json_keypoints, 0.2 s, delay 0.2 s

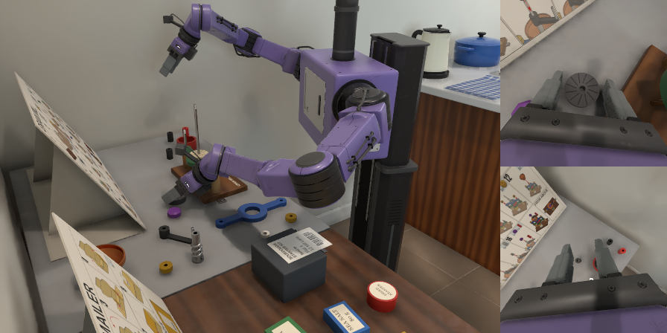R 549 -264 296, 57 -23 -79, -38 -93 0, 37. L 549 80 25, 62 -46 -64, -60 -80 0, 66. Base. Camera 489 1142 613, -13 -89 -44, -99 16 -2
{"right": {"points": [480.6, -235.4, 390.7, 559.9, -237.2, 296.3, 538.6, -289.8, 296.5]}, "left": {"points": [474.4, 135.4, 102.0, 522.7, 45.7, 25.3, 574.3, 115.0, 25.4]}, "base": [0.0, 0.0, 0.000]}

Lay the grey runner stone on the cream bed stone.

{"right": {"points": [480.4, -235.5, 390.6, 559.7, -237.3, 296.2, 538.4, -289.9, 296.4]}, "left": {"points": [473.4, 135.6, 97.3, 533.8, 62.0, 20.8, 561.5, 99.2, 20.8]}}
